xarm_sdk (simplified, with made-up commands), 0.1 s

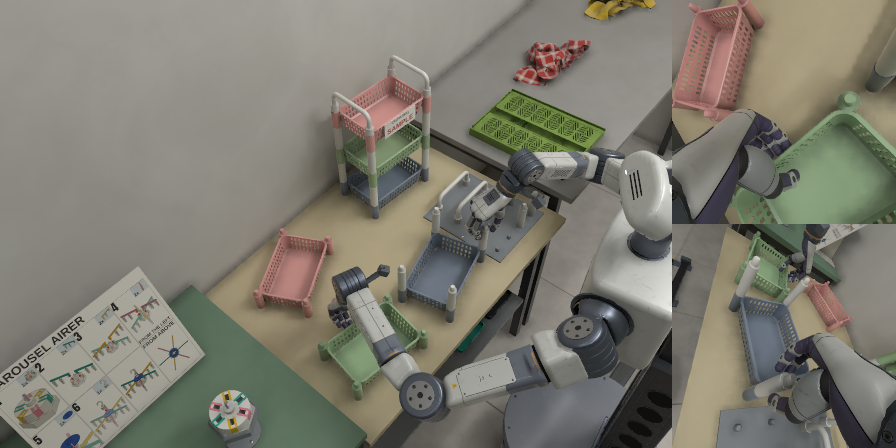R 436 -112 130, 0 0 -100, 57 82 0, 30, tips 15 24 124, 24 68 125, 6 71 124, -10 42 57, -22 41 51. L 600 285 48, -37 16 -91, -84 36 41, 27, tips 15 -25 124, 21 -67 125, 4 -66 125, -12 -67 122, -27 -69 109. Base. Camera 38 945 1508, 43 -48 -77, -81 -58 -9
right.set_servo_cartesian([435.6, -112.0, 129.6, -179.9, 0.2, 145.1])
right.set_gripper_position(268)
right.move_thumb(15.4, 24.0, 124.2)
right.move_index(24.3, 68.1, 124.8)
right.move_middle(5.9, 70.6, 124.5)
right.move_ring(-9.8, 42.4, 56.9)
right.move_little(-22.4, 40.7, 51.1)
left.set_servo_cartesian([600.2, 284.5, 47.6, 155.9, 0.2, -113.0])
left.set_gripper_position(237)
left.move_thumb(15.0, -24.6, 124.2)
left.move_index(20.9, -66.6, 125.3)
left.move_middle(4.2, -66.2, 125.4)
left.move_ring(-12.4, -66.8, 121.7)
left.move_little(-27.4, -69.2, 109.2)
base.move(0.0, 0.0, 0.0)

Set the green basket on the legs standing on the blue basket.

right.set_servo_cartesian([436.8, -120.8, 170.4, -179.9, 0.2, 144.9])
right.set_gripper_position(403)
right.move_thumb(15.4, 16.2, 124.1)
right.move_index(23.3, 77.2, 124.8)
right.move_middle(6.0, 76.8, 124.4)
right.move_ring(-9.9, 40.6, 60.5)
right.move_little(-21.4, 39.7, 56.2)
left.set_servo_cartesian([600.2, 284.6, 33.2, 156.0, 0.2, -113.0])
left.set_gripper_position(165)
left.move_thumb(15.0, -28.7, 124.2)
left.move_index(20.9, -61.6, 125.3)
left.move_middle(4.2, -61.2, 125.5)
left.move_ring(-12.4, -61.8, 121.7)
left.move_little(-27.4, -64.3, 109.2)
